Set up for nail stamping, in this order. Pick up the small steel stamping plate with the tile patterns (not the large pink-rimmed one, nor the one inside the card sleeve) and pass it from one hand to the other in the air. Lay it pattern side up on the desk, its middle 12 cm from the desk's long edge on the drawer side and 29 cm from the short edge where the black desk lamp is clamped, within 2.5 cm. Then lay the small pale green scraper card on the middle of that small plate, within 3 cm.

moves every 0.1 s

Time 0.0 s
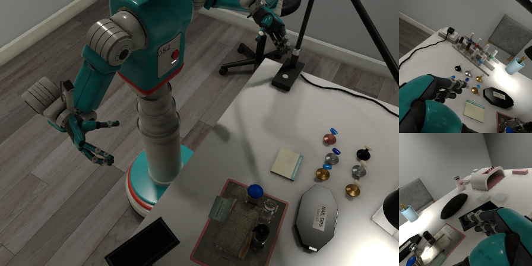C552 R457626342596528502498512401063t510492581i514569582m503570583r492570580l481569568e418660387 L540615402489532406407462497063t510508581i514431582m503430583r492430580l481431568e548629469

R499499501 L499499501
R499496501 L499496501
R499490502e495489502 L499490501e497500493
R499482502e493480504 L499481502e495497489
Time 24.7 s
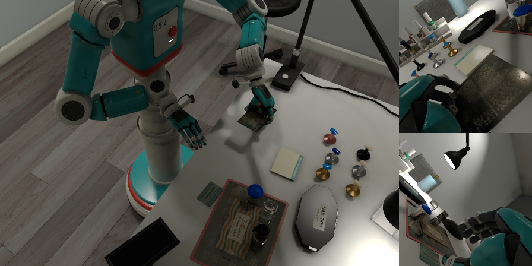C552 R498660365539576447543435437027t510513582i514550583m503549582r492550581l482551572e423643382 L538669391478593469421501561031t511497576i510442576m504471543r494473539l486473535e535634467

R499514493526512516500 L507514503500498500500
R500513493526511515500e521505495 L503513501
R500512493523510514500e521504493 L501512500
R499509495517507511500 L500512499
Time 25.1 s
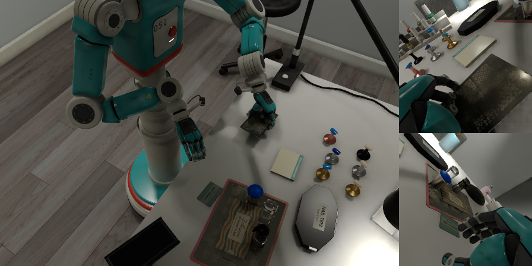C552 R497666362514595474541470414027t510513582i514550583m503549582r492550581l482551572e431645381 L540675392478592469420501560031t511497576i510442576m504471543r494473539l486473535e533636467

R499505498512505507500 L500511500
R499502499 L500507500
R499500500502501501500 L500504500
L500502500
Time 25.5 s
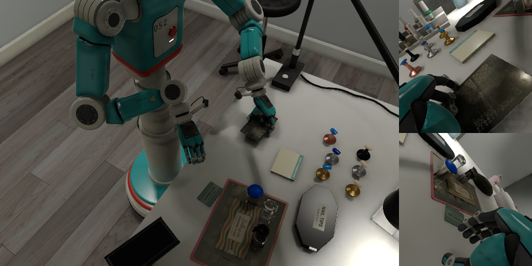C552 R497667362509598481539479410027t510513582i514550583m503549582r492550581l482551572e434646381 L540678391478592469420501560031t511497576i510442576m504471543r494473539l486473535e532637467

hold
hold
Li500501499
hold
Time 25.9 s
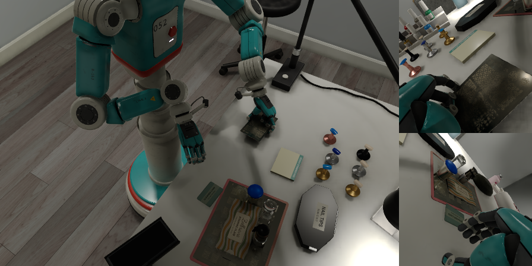C552 R497667362509598481539479410027t510513582i514550583m503549582r492550581l482551572e434646381 L540678391478592469420501560031t511498576i510442576m504471543r494473539l486473535e532637466

R500500500 Lt499498500
Lt499497500i500501500
R499500500
Li500502499
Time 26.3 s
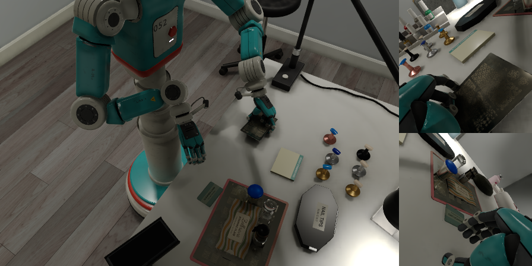C552 R497667362509598481539479410027t510513582i514550583m503549582r492550581l482551572e434646381 L540678391478592469420501560031t511498575i510442576m504471543r494473539l486473535e532637466

hold
Lt499497500
Rt510505501i500506500m500504501
Rt526517496i501521497m500512502r500508501l499502500 Lt499496499i500502499
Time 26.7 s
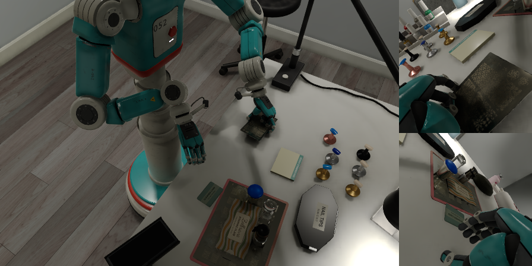C552 R497667362509598481539479410028t516515583i514554583m503552583r492550581l481551572e434646380 L540678391478592469420501560031t511497575i510443575m504471543r494473539l486473535e532637466

Rt534530486i503535489m500534497r499519500l497510498
Rt524540475i503534484m500544486r497537490l495519494
Rt501541470i502520487m500535484r497533486l494523487
Rt491527480i501508493m500515491r498520488
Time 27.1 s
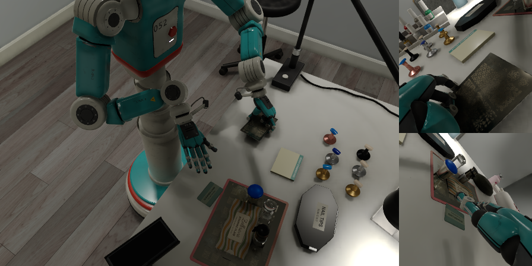C552 R497667362509598481539479410027t547555559i517590569m503595573r489585574l476570566e434646380 L540678391478593469420501560029t510496574i510443574m504471544r494473539l486473535e532637466

Rt493512491i501505495m500506495l498509493 Li501502499
Rt495504497m500503497r500505495l499506495
R500500500t497502500r500504496l499503497 Li500501499
R501506497498500499500m500502497 Lt500499500i500501500
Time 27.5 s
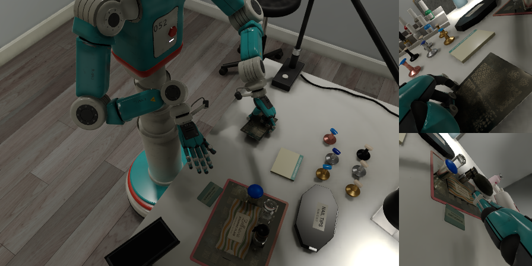C552 R497667361509598481539479411020t538568550i518594564m503601568r488595565l474581557e434646380 L540678391478593469420501560029t510496574i510443574m504471544r494473539l486473535e532637466

R502514494497500499500l500501498 Lt501501501i499499502
R503524490496500498500t499501499l500500499 Lt502503503i500497504
R504530486495500498500m500501499 L499499501t502505505i500495505
R503530488495500498500 L499496502t501511505i500493505m500500502r500500501l500500501
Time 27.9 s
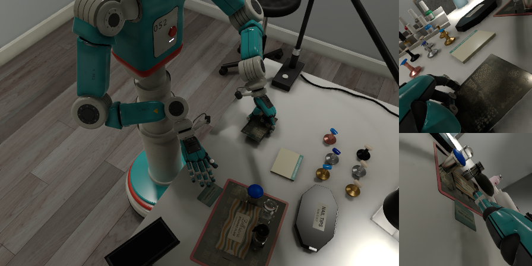C552 R499678356511596475539472412019t537569549i518594564m503601568r488596564l474581556e434646382 L540678391478593469420501560034t513499578i510438579m504471544r494473539l486473535e532637467

R502526491496500498500l500500501 L499492504t498512503i500490503m500500504l500501502
R501519496m500501498 L500485509500500499500t497510501r500500501
R499512500 L501478517499500498500t498503500i501498500m500500503r500500501l500501502
R499507501l500500499 L502475530497500497500t499499499i500501499r500500501l500500501
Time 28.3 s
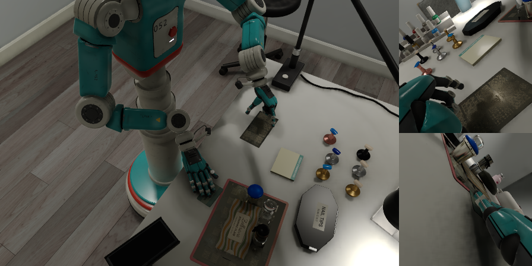C552 R500686354513595472538470413019t536569549i518595564m503601567r488596564l474581557e435648384 L541671396480593468420503560049t510509580i510431581m504471548r494473540l486475538e534635471

R499504501m500501499l500500499 L503475541496500495500r500500501l500500501e507479542
R500502501i500500499 L503475547496500494500m500500501r500500501l500500501
L503477546496500495500i500499500r500500501
Ri500499501m500499501l500500501 L502482535497501496500r500500501
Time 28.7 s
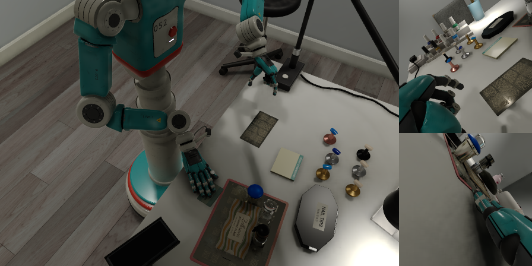C552 R500686354513595472538469413020t536569549i518595562m503603565r488596564l474581555e435648384 L543661415487592462420513559047t510508579i510431580m504471549r494473542l486474539e535624490

Ri500500501 L500488523498501498500r500500501
Ri500499502 L500494512499500499500r500500501
Rm501499501r500499501l500500499 Lr500501501
Ri500498502m501498501l500500499 L499499500
